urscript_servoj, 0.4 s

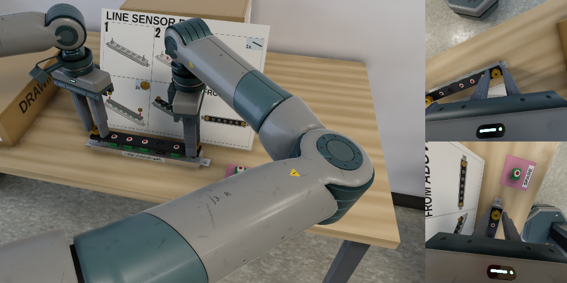R joints 72 61 -66 103 -97 99 137, 579 -412 58, 0 0 -100, -99 13 0, 35. L joints 88 -10 -88 61 87 -91 -136, 632 -174 58, 0 0 -100, 46 89 0, 36. Torso joints 546. Camera 11 -455 604, 73 0 -69, 0 -100 1
servoj([1.2522, 1.0590, -1.1599, 1.7961, -1.6956, 1.7289, 2.3948]) # right
rq_move(185) # right
servoj([1.5339, -0.1684, -1.5414, 1.0708, 1.5165, -1.5829, -2.3770]) # left
rq_move(184) # left
set_torso([0.546])

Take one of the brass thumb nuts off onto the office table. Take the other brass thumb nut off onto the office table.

servoj([1.2673, 1.0610, -1.1730, 1.7951, -1.6868, 1.7268, 2.7527]) # right
servoj([1.5472, -0.1696, -1.5548, 1.0669, 1.5361, -1.5771, -2.7420]) # left
set_torso([0.544])
